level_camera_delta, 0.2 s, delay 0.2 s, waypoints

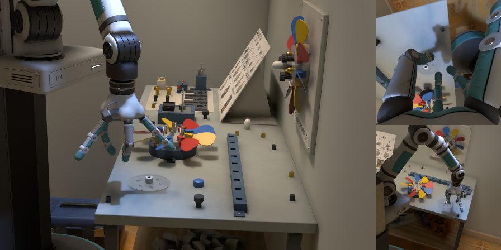R -142 508 1337, 0 100 -1, -39 1 92, 39, tips 0 -27 147, 113 -36 129, 16 22 146, -16 22 147, -112 -36 130. Camera 614, 1 31 95, 100 -3 0

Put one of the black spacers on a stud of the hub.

R480530454500509500500t500500500i500500500m500500501r500500500l498499498
